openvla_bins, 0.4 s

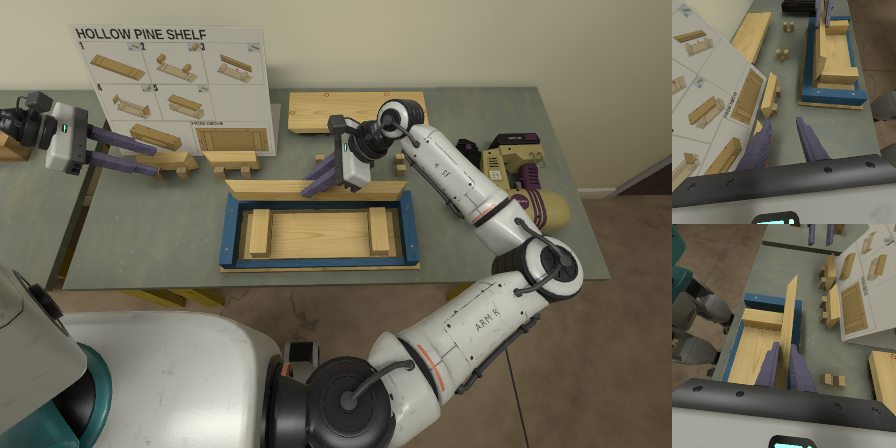R -61 -81 682, -64 35 68, -3 -90 43, 18. L -415 -141 693, 64 14 76, 27 88 -39, 45. Base. Camera 738, 1 -41 -91

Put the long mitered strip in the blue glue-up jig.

129 136 146 129 130 129 16 128 128 128 128 128 128 90 128 128 128
